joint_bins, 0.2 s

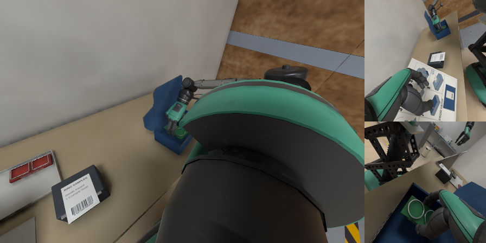R joints 89 110 -104 105 127 -73 -102, 270 -453 874, 1 1 -100, 12 99 2, 52, tips 16 14 124, 22 82 126, 6 81 125, -10 43 56, -22 41 51. L joints 70 86 -51 124 116 -70 -34, 379 234 1054, 0 0 -100, -33 94 0, 37, tips 15 -21 124, 24 -73 125, 6 -72 125, -10 -40 66, -22 -39 59. Torso joints 263. Base. Head -63 40. Camera 84 -75 1322, 28 -68 -68, -88 -46 9

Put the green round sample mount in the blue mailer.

124 119 116 120 132 141 118 100 128 128 128 128 128 128 128 128 128 128 128 128 128 128 128 128 128 128 128 128 128 128 96 128 128 128 128 128 128 128 128 128 128 128 128 128 128 128 128 128 128 128 128 128
